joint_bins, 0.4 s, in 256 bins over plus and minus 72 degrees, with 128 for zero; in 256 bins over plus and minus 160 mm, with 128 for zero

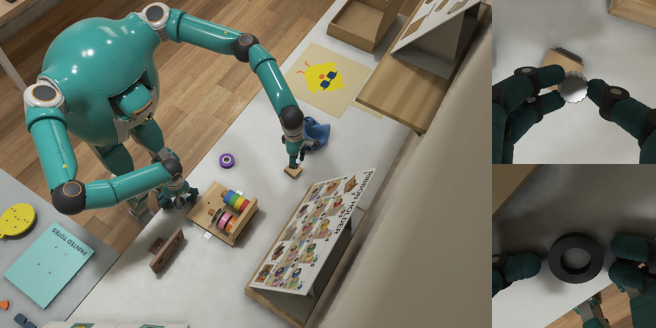R joints 93 50 -92 107 81 -69 -158, 427 -115 0, 0 -1 -100, -55 -83 0, 49, tips 0 -33 130, 12 33 130, -12 33 130. L joints 99 43 -82 52 -92 76 -40, 679 233 111, 19 8 -98, 33 -94 -1, 15, tips 0 18 145, 12 -15 145, -12 -14 145. Torso joints 456. Base. Camera 973 -454 1298, -31 41 -86, 78 63 2

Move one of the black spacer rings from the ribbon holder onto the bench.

132 132 129 138 122 126 136 121 128 122 136 128 137 139 128 136 138 128 128 128 128 128 128 128 1 128 128 128 128 128 128 128 128 128 128 128 128 128
